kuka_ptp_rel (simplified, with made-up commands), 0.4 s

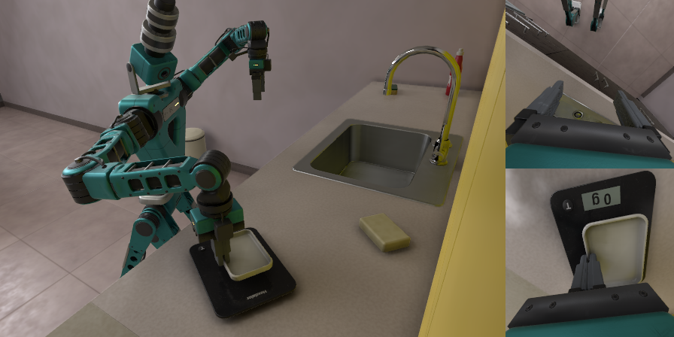R joints 108 83 -98 78 -90 101 -127, 392 -566 1007, 0 1 -100, 84 54 0, 3. L joints 129 31 -96 96 124 -100 66, 395 109 1168, 0 0 -100, 0 100 0, 94. Torso joints 177. Camera 559 -1098 1508, -15 87 -47, 99 14 -5

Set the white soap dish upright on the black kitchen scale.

R: PTP_REL {A1 -1.37, A2 0.10, A3 -0.43, A4 -2.30, A5 -0.17, A6 -1.79, A7 -2.41}
R: GRIP(0.0)
